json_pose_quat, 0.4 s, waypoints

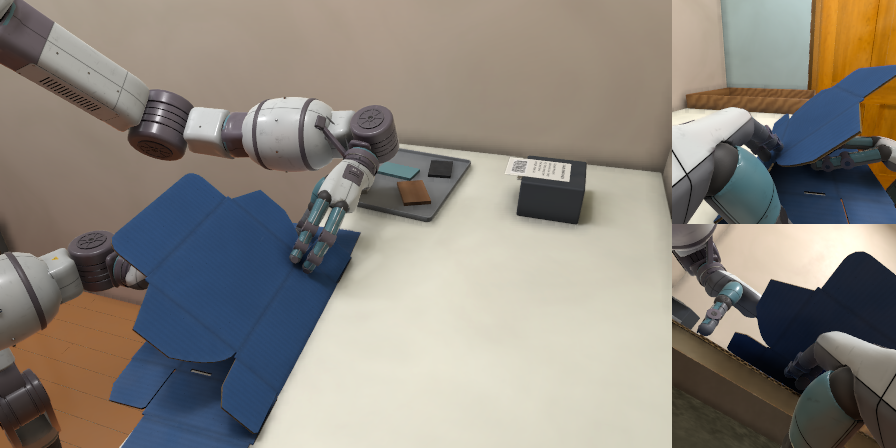R 436 432 775, 69 38 -61, 55 27 79, 118, tips 21 -14 152, 30 128 154, 6 121 155. L 473 561 841, -15 -64 -76, -76 56 -32, 119, tips 27 14 152, 31 -131 153, 5 -130 155. Base. Camera 1113 106 1370, -65 54 -53, 66 75 -5
{"right": {"position": [0.436, 0.432, 0.775], "rotation": [0.218, 0.466, 0.768, 0.382], "gripper": 0.118, "thumb": [0.021, -0.014, 0.152], "index": [0.030, 0.128, 0.154], "middle": [0.006, 0.121, 0.155]}, "left": {"position": [0.473, 0.561, 0.841], "rotation": [0.208, 0.377, -0.858, 0.279], "gripper": 0.119, "thumb": [0.027, 0.014, 0.152], "index": [0.031, -0.131, 0.153], "middle": [0.005, -0.130, 0.155]}, "base": [0.000, 0.000, 0.000]}

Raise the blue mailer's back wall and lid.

{"right": {"position": [0.418, 0.356, 0.786], "rotation": [0.091, 0.502, 0.740, 0.439], "gripper": 0.119, "index": [0.030, 0.129, 0.153], "middle": [0.006, 0.130, 0.154]}, "left": {"position": [0.473, 0.560, 0.830], "rotation": [0.200, 0.368, -0.860, 0.292], "thumb": [0.003, 0.015, 0.149], "index": [0.029, -0.126, 0.155], "middle": [0.006, -0.130, 0.155]}}
